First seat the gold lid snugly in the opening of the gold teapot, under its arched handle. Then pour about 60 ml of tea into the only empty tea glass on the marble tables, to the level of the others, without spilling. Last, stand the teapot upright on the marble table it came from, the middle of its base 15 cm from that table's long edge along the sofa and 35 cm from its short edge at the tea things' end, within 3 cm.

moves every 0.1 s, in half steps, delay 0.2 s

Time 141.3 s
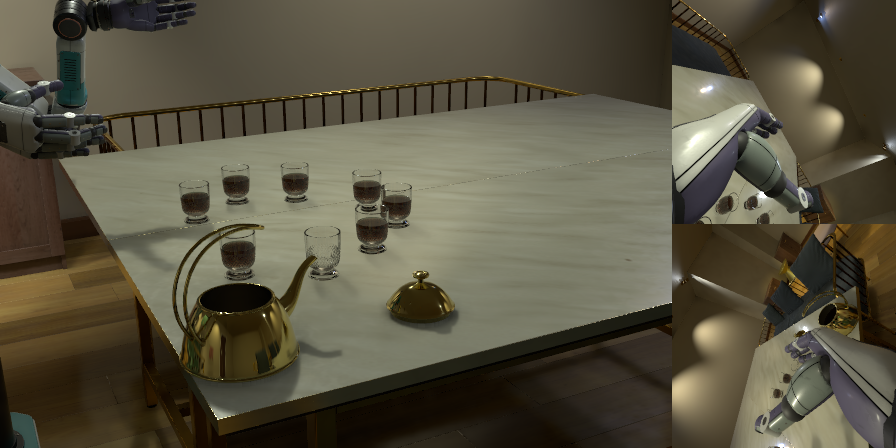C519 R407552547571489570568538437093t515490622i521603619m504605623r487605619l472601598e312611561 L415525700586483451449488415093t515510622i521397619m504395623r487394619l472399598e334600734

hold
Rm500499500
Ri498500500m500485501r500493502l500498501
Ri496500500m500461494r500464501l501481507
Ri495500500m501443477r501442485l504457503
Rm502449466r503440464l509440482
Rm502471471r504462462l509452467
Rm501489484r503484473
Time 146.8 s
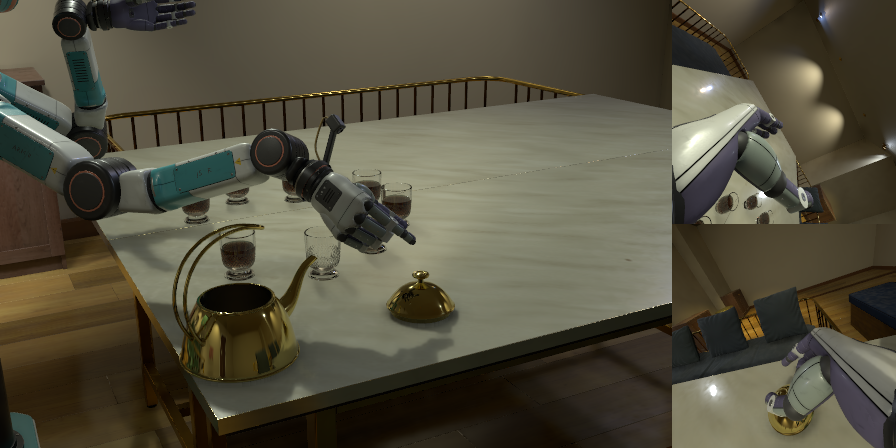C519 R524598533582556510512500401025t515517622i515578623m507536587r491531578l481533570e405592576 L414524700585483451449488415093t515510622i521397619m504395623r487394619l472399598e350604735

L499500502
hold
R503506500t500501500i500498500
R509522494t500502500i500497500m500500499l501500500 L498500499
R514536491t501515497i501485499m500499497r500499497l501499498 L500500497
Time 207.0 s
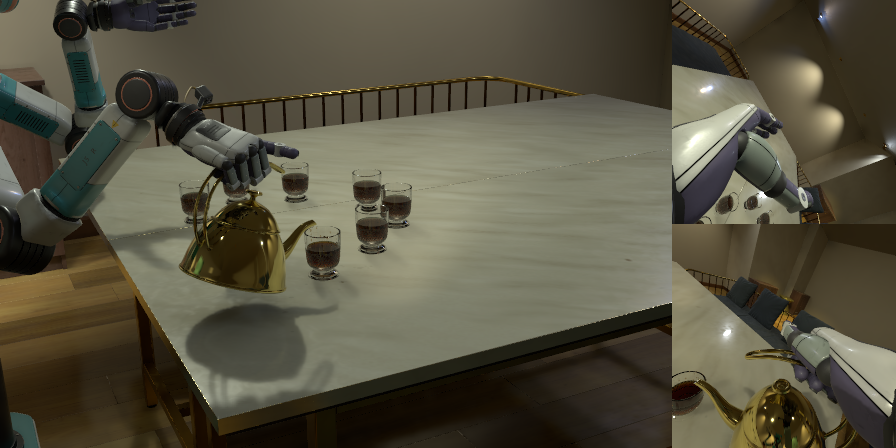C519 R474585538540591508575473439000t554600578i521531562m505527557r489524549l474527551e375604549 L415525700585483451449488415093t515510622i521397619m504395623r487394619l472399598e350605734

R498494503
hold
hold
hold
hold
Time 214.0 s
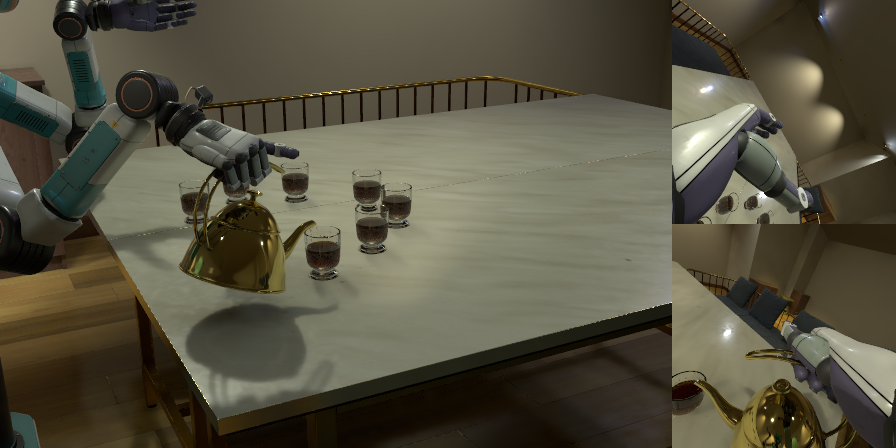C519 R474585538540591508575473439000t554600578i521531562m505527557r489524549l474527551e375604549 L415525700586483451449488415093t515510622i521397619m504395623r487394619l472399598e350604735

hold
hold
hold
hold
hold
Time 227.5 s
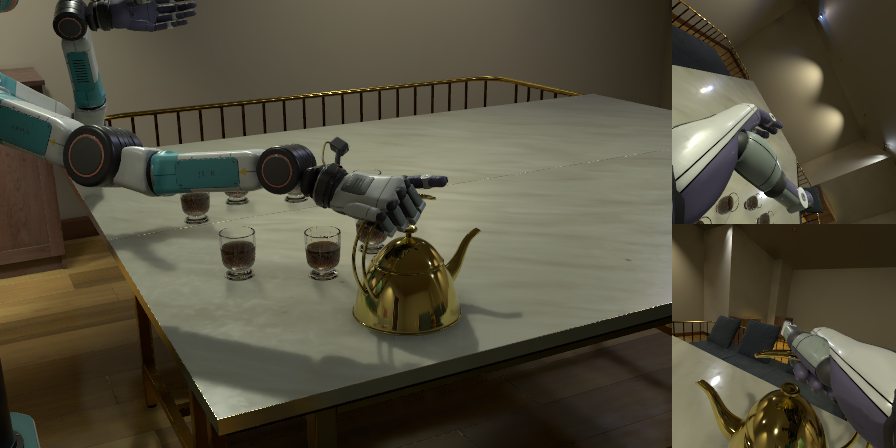C519 R532596529570571506553454429000t554600578i521531562m505527557r489524549l473526546e408577570 L415525700586483451449488415093t515510622i521397619m504395623r487394619l472399598e350604734

R499496502500500500500
R500496503 L496498502
hold
hold
hold
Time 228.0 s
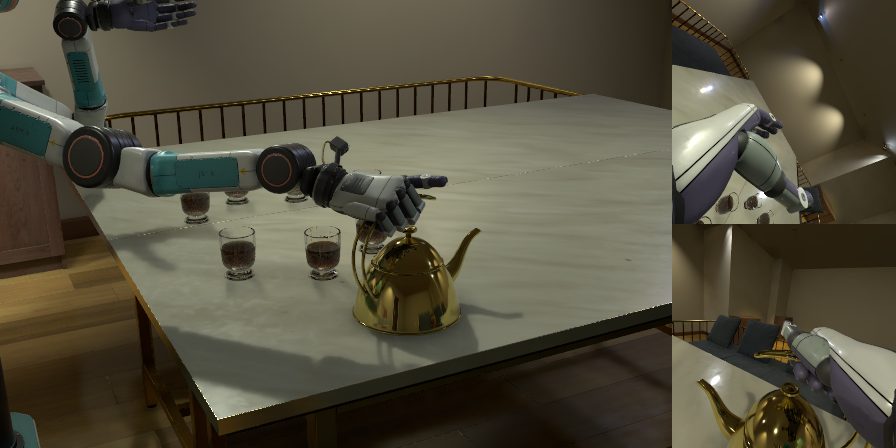C519 R532596529570571506553454429000t554600578i521531562m505527557r489524549l473526546e408577570 L415525700585483451449488415093t515510622i521397619m504395623r487394619l472399598e350604734

R499500502i500501497m500501497r500501499l500501501
Rt504498501i500507517m500506523r500504524l500504520
Rt508497502i501530541m500529549r500524549l498520540
Rt509496502i501541542m500548551r498546554l496537543
Rt507497501i502539527m500544532r498548536l494537528
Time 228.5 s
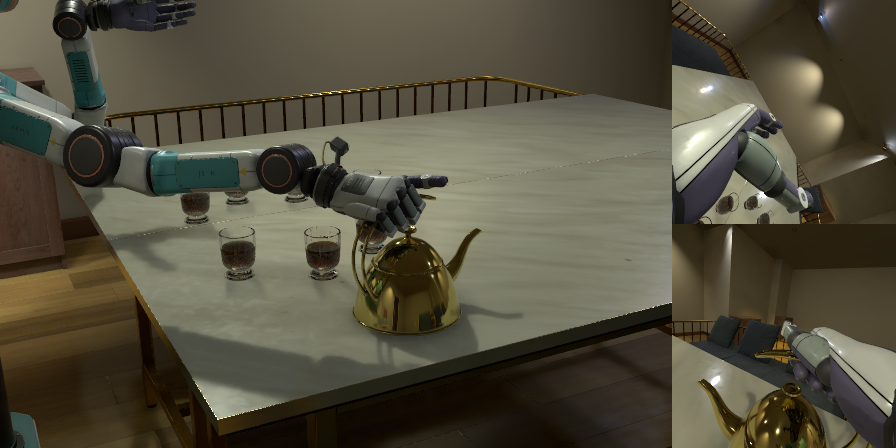C519 R532596529570571506553454429000t555600578i521532565m505528561r489525554l473527551e408577570 L415525700586483451449488415093t515510622i521397619m504395623r487394619l472399598e350604734

R498504499500500500500m500534514r499528514l497521510
Ri501511503m500515504r499514504l499510503
Ri500505501l499505501
R495492496i500507501m500506501r499508501l499507501
R482480494501500498500i500510501m500510502r499511501l498509501
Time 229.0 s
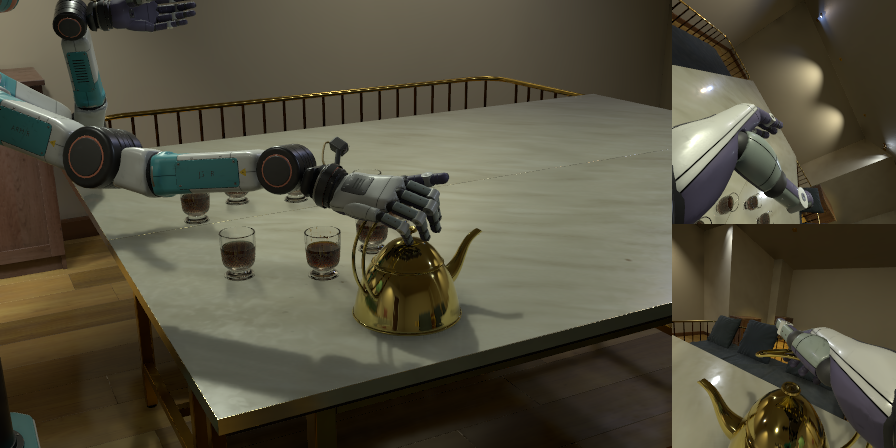C519 R532596529570571506553454429000t564596580i523577608m505581614r487574609l469565594e408578570 L415525700586483451449488415093t515510622i521397619m504395623r487394619l472399598e350604734

R465462493
R448446493
R441436495l500502500 L498498499
R444432497500500500500
R450428499
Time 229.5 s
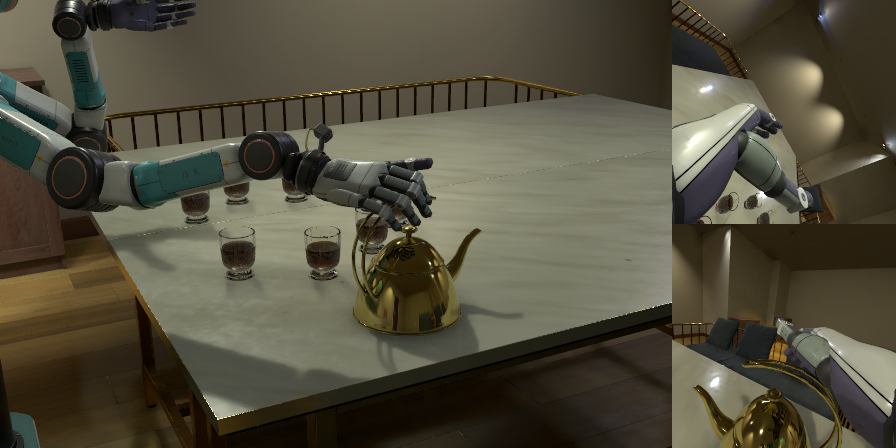C519 R524589527571570506553454429000t564596580i523588610m505592616r486587611l467576596e401586564 L414524699585483451449488415093t515510622i521397619m504395623r487394619l472399598e350604734

R454426500
R460434500 L499500502
R468450498
R478466496 L498498499
R488484496
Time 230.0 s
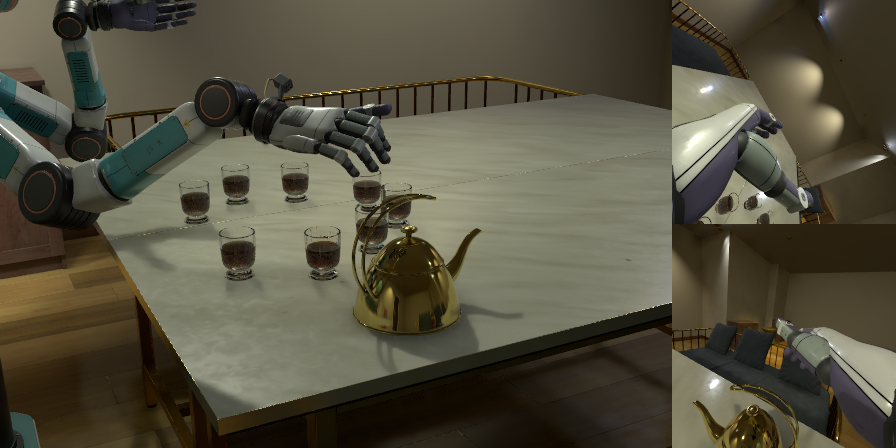C519 R511570527571570506552453429000t564596580i523588610m505592616r486587611l467577596e394589556 L415525700586483451449488415093t515510622i521397619m504395623r487394619l472399598e350604734

hold
hold
hold
R500498500
hold
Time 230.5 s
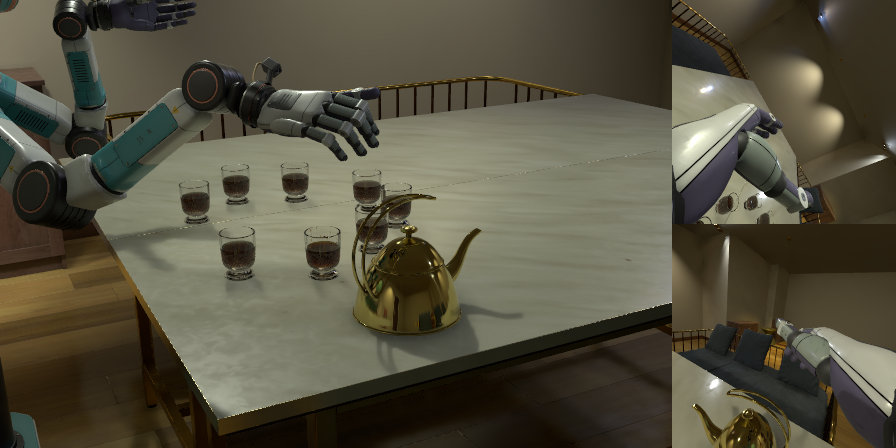C519 R508566527571570506553454429000t565596580i523588610m505592616r486587611l467577596e393588554 L415525700586483451449488415093t515510622i521397619m504395623r487394619l472399598e350604734

hold
hold
hold
hold
hold
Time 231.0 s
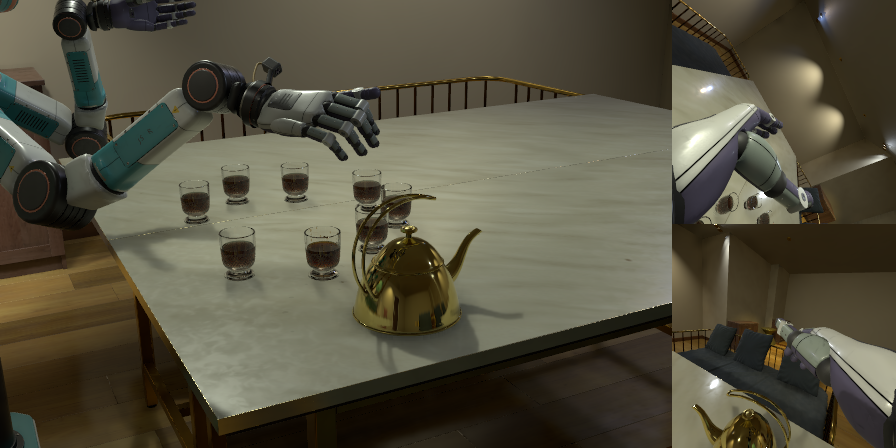C519 R508566527571570506553454429000t565596580i523588610m505592616r486587611l467577596e393588554 L415524700586483451449488415093t515510622i521397619m504395623r487394619l472399598e350604734

hold
hold
hold
hold
hold
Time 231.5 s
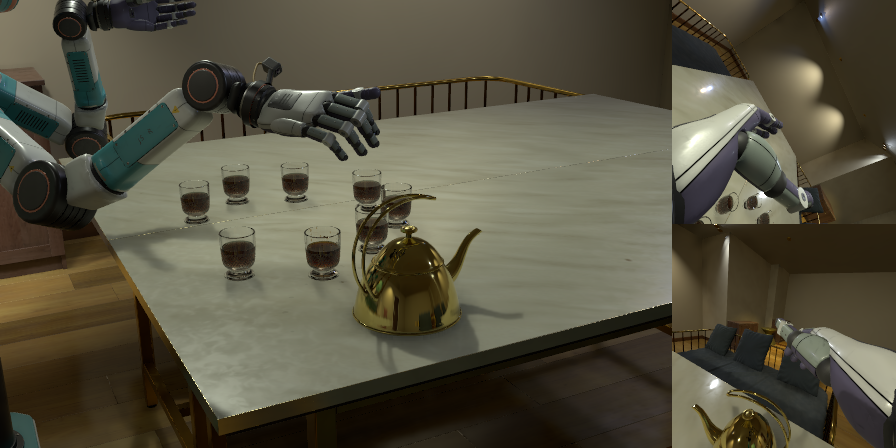C519 R508566527571570506553454429000t565596580i523588610m505592616r486587611l467577596e393588554 L415525700586483451449488415093t515510622i521397619m504395623r487394619l472399598e350604734

hold
hold
hold
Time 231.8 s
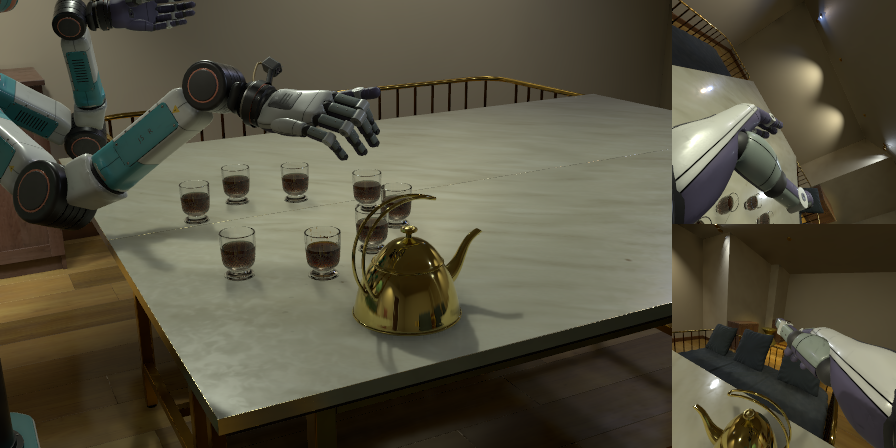C519 R508565527571570506553454429000t565596580i523588610m505592616r486587611l467577596e393588554 L414524700586483451449488415093t515510622i521397619m504395623r487394619l472399598e350604734

hold
hold
L500500500
hold
R499498502
hold
hold
R500500500
hold
hold
hold
hold
hold
hold
hold
hold
hold
R500498500
R500498503
R500498503
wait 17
R495498496 L497498498
hold
hold
hold
hold
hold
R498498499
hold
R500498500
hold
hold
hold
hold
hold
hold
hold
hold
R497498500
hold
R500500503
R502498501
R502498501 L498498499
hold
hold
hold
hold
hold
hold
L498500499
hold
hold
hold
hold
hold
hold
hold
hold
L498498499
hold
L501500498
hold
hold
hold
hold
hold
R500498503 L499498502
hold
R499500502
hold
hold
hold
hold
hold
hold
hold
R500498500 L499500502
R500498503 L499500502
R500498503
hold
hold
hold
hold
hold
hold
L498498499
hold
hold
hold
hold
hold
hold
hold
hold
hold
hold
hold
R500498500
R500500497
hold
hold
hold
hold
hold
R500498503
hold
hold
hold
hold
hold
hold
hold
hold
hold
hold
hold
hold
R502500504
done
